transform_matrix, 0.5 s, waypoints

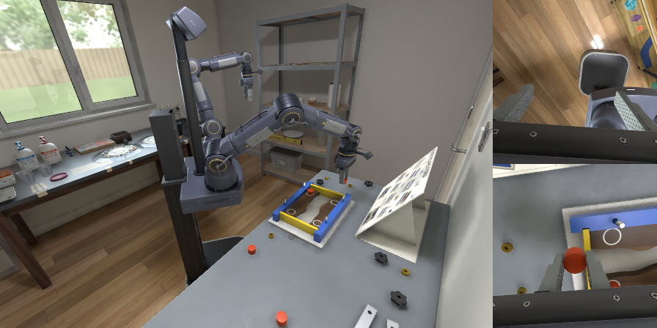R 598 -296 121, 1 0 -100, -83 -56 -1, 28. L 311 319 414, 0 0 -100, 0 -100 0, 110. Base. Camera 20 -1053 653, 16 88 -44, 98 -21 -6
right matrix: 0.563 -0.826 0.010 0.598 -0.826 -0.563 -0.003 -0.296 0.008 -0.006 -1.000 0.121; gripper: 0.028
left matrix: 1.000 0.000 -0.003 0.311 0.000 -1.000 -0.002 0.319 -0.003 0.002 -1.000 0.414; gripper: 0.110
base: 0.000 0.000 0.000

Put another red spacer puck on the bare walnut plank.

right matrix: 0.587 -0.810 0.000 0.540 -0.810 -0.587 -0.004 -0.336 0.003 0.002 -1.000 0.091; gripper: 0.000
left matrix: 1.000 0.000 -0.001 0.311 0.000 -1.000 -0.001 0.320 -0.001 0.001 -1.000 0.414
